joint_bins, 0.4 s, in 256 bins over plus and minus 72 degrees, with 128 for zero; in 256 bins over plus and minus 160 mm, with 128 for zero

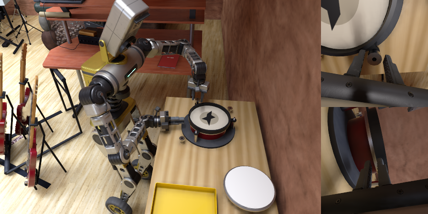R joints 26 15 -99 102 -69 -70 7, 342 92 67, 90 44 0, 0 0 100, 13. L joints 55 59 -61 119 -106 97 -36, 376 247 114, 0 0 -100, -100 1 0, 40. Torso joints 448. Base. Camera 691 -867 1060, -34 67 -66, 91 42 -3

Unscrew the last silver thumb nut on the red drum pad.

128 128 128 128 128 128 128 30 132 129 123 128 129 126 45 92 128 128 128 128
